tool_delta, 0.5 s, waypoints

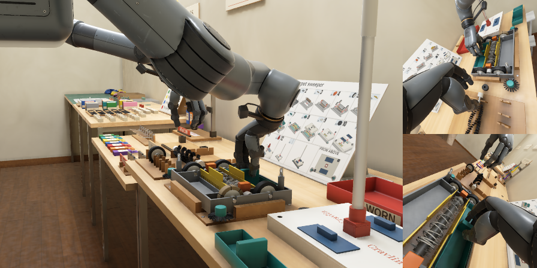R 114 245 968, 0 100 -1, -38 1 93, 19, tips 17 29 123, 25 65 124, 6 64 125, -13 40 66. L -45 156 1164, 0 100 0, -90 0 45, 38, tips 17 -20 123, 26 -74 124, 6 -74 124, -13 -40 67. Base. Camera 1130, 0 16 99, 100 0 0

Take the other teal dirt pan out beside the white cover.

R500500502500500500488t500507500i500493500m500495500r500500499 L500500500500500500499t500500500i500500500m500500500r500500500 B500500500
